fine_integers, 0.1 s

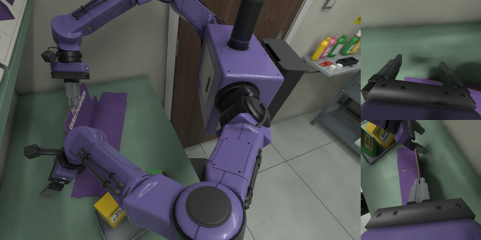R 564 95 175, -2 57 -82, 100 4 0, 2. L 586 299 66, 64 3 -77, 5 -100 0, 94. Base. Camera 278 560 616, -10 -67 -74, -99 4 10
56372,9515,17486,-18326,-19072,-5823,180,58649,29897,6647,-29400,-675,-10586,9400,0,0,0

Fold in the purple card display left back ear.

56337,9438,16674,-18379,-19071,-5802,0,55001,28917,5022,-29364,-667,-10723,9400,-9,0,-3
